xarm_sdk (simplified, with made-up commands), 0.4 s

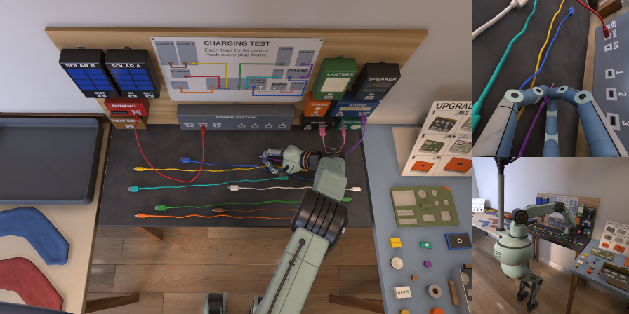R 597 -40 776, 22 78 -58, 92 4 39, 4, tips 0 -11 146, 4 3 142, -11 9 146. Base. Camera 172 38 1877, 35 3 -94, 9 -100 1
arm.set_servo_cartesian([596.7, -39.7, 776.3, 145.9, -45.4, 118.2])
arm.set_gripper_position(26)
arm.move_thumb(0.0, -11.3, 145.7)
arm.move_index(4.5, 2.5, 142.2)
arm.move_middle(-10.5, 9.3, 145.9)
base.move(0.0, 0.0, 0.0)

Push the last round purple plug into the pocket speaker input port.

arm.set_servo_cartesian([597.5, -39.7, 778.4, 145.9, -45.3, 118.3])
arm.set_gripper_position(24)
arm.move_thumb(0.0, -12.4, 145.3)
arm.move_index(5.4, 2.9, 142.0)
arm.move_middle(-11.1, 9.8, 146.0)
